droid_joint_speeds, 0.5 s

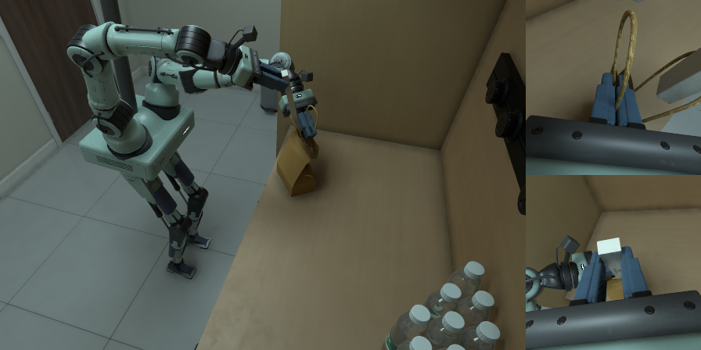R joints -1 8 1 72 19 43 144, 541 -212 381, 78 40 -47, 38 -91 -15, 22. L joints -50 84 -112 53 -53 -72 -62, 618 -151 200, 55 -63 -54, -77 -64 -4, 6. Torso joints 323. Camera 725 -972 801, -21 70 -68, 96 29 0

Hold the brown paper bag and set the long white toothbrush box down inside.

[0.06, 0.07, -0.02, 0.06, 0.01, 0.15, -0.20, 0.82, 0.00, 0.00, 0.00, 0.00, 0.00, 0.00, 0.00, 1.00, 0.000]
